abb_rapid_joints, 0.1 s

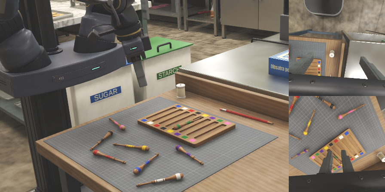R joints -1 56 24 63 -33 68 -29, 611 -73 950, 4 17 -98, -84 53 5, 20. L joints -14 12 0 103 -21 71 22, 405 186 1062, 0 0 -100, 0 100 0, 110. Torso joints 522. Camera 1479 -739 1318, -74 57 -35, 63 77 -8
T_ROB_R: MoveAbsJ [-0.6,55.7,24.0,62.9,-32.9,67.5,-29.4], vmax, fine, tool0;
T_ROB_R: g_MoveTo 19.6;
T_ROB_L: MoveAbsJ [-14.1,12.4,0.3,103.3,-20.7,70.7,22.4], vmax, fine, tool0;
T_ROB_L: g_MoveTo 110.0;
Set_torso [522.1];

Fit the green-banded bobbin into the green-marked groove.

T_ROB_R: MoveAbsJ [-1.3,62.4,26.0,53.9,-33.9,69.6,-40.4], vmax, fine, tool0;
